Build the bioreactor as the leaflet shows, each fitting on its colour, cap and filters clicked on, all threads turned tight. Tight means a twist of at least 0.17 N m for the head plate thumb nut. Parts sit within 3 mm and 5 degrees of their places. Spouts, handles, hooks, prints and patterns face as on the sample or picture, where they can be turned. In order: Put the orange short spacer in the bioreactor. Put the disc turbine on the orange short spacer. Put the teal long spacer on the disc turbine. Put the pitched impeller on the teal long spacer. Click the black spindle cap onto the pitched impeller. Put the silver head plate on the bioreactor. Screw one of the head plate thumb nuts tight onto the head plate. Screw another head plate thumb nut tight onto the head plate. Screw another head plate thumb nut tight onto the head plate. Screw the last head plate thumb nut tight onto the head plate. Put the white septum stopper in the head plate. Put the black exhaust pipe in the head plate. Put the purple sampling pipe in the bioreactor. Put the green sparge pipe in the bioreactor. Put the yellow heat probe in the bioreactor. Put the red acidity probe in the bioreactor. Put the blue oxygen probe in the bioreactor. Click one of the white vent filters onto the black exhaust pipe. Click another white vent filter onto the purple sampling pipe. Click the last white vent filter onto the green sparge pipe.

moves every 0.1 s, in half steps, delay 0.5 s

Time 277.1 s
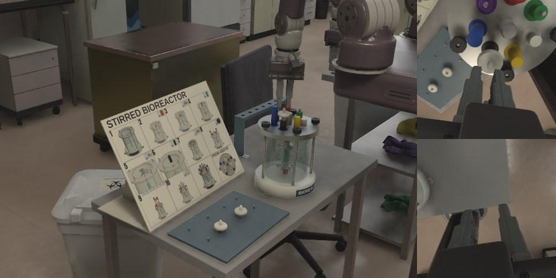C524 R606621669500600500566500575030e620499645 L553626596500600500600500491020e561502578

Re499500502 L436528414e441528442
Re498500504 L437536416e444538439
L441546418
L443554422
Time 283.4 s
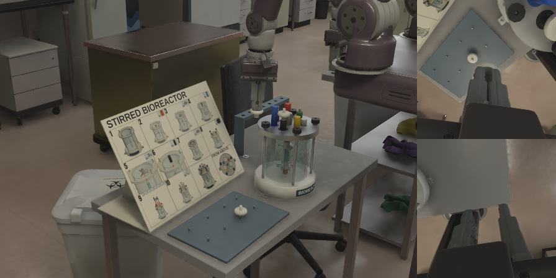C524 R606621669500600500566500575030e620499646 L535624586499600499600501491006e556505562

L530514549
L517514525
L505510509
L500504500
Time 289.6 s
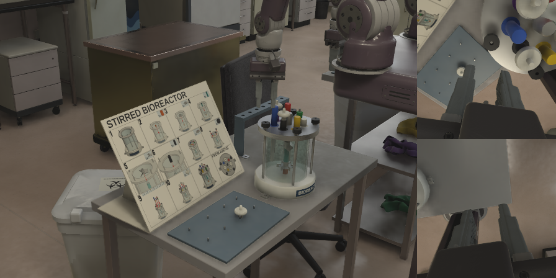C524 R606621669500600500566500575030e620499646 L540627592501600500600499491029e559507569

L471588438
Re499500502 L477594450e462590478
L483600459
L488604468
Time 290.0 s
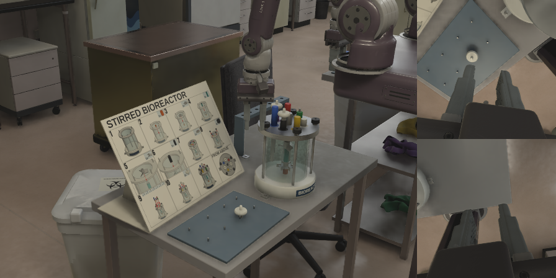C524 R606621669500600500566500575030e620499646 L531637574501600501600499491029e548512562

L492598479
L497590488
L499568493501500503500
Re498502504 L502548496e520552489
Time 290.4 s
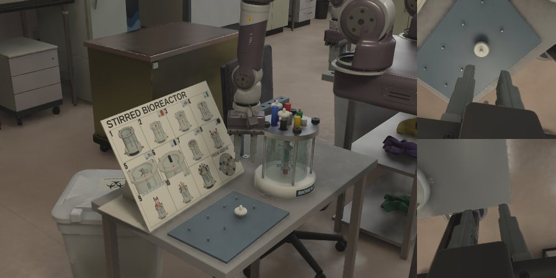C524 R606621669500600500566500575030e620499646 L525656563501600500600499491029e537528557

Re498500505 L503526499e527534488
Re498500505 L503512499e519518493
L501504498e508508497
Le503504499
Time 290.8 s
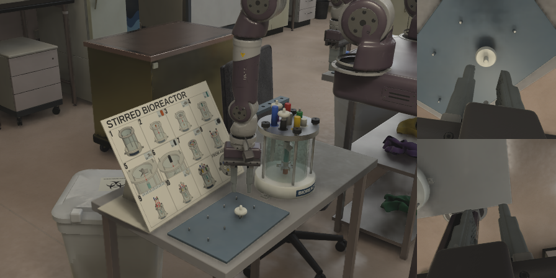C524 R606621669500600500566500575030e620499646 L523676559501600500600499491029e532547555

hold
hold
hold
hold
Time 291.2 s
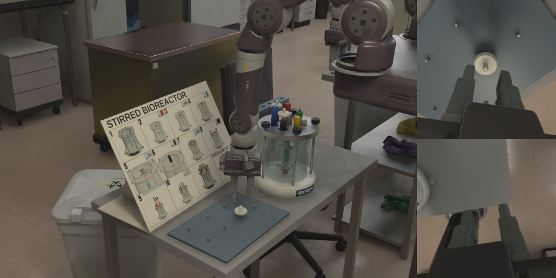C524 R606621669500600500566500575030e619498646 L523681559500600500600500491029e535555553

L502498501
hold
L503500499
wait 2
L501506498
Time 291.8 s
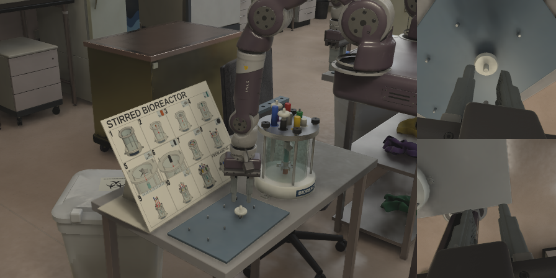C524 R606621669500600500566500575030e619498646 L523681559500600500600500491029e536555553

L501514498
L501524498
L501530498
L501526498
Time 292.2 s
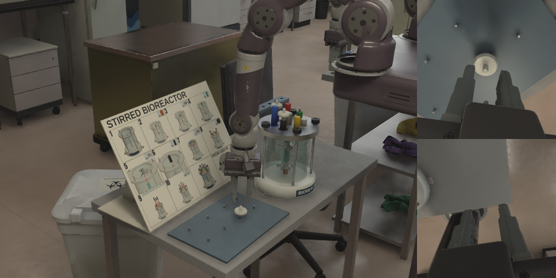C524 R606621669500600500566500575030e619498646 L523681559500600500600500491029e536555553

L503516499
L501506498
hold
hold
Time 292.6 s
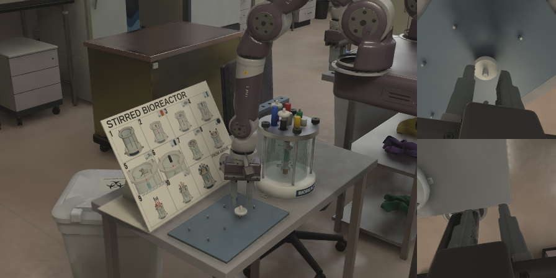C524 R606621669500600500566500575030e619498646 L523685559500600500600500491029e535558553

L502498501500500500471
hold
hold
hold
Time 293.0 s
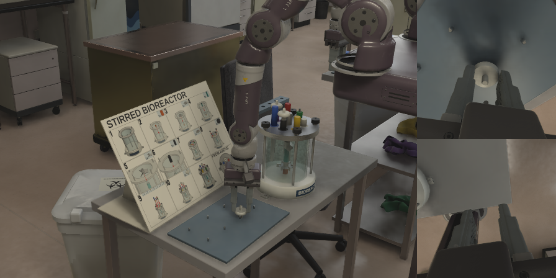C524 R606621669500600500566500575030e619498646 L523688558500600500600500491029e535563553

hold
L501498498
hold
hold
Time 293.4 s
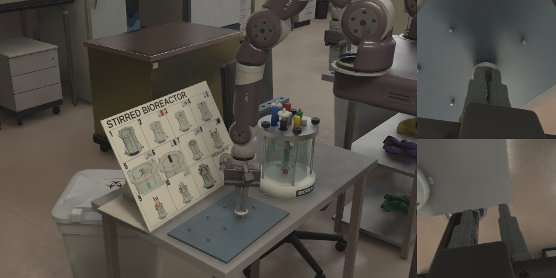C524 R606621669500600500566500575030e619498646 L523688559500600500600500491006e535562553

L501486498
L501468498
L503442499
L505418502
L508402506500500500500
L511396509
Re500500500 L515394516e525402507
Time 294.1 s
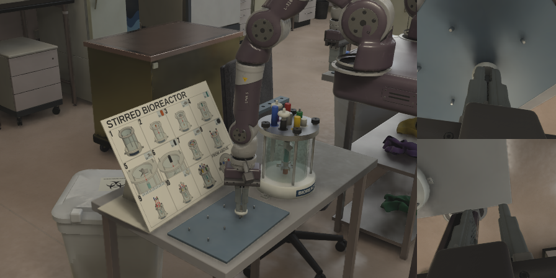C524 R606621669500600500566500575030e619499646 L523688559500600500600500491006e535562553

L519396522
L525398531
L532404536
L538408546
